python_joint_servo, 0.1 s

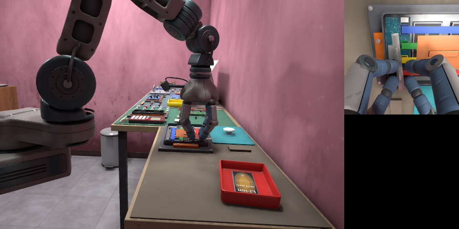R joints 61 -44 11 115 0 54 -18, 465 -241 43, 0 0 -100, 100 2 0, 22, tips 0 -20 157, 21 0 157, 0 20 157, -21 0 158. Torso joints 507. Base. Camera -26 -689 240, 64 74 -21, 76 -65 3
arm.servo_j([1.058, -0.766, 0.196, 2.011, -0.004, 0.937, -0.314])
arm.gripper.move(0.022)
arm.move_thumb(0.000, -0.020, 0.157)
arm.move_index(0.021, 0.000, 0.157)
arm.move_middle(0.000, 0.020, 0.157)
arm.move_ring(-0.021, 0.000, 0.158)
torso.move(0.507)
base.move(0.000, 0.000, 0.000)

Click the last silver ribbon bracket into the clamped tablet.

arm.servo_j([1.065, -0.763, 0.194, 2.013, -0.004, 0.937, -0.323])
arm.move_thumb(0.000, -0.021, 0.158)
arm.move_middle(0.000, 0.021, 0.157)
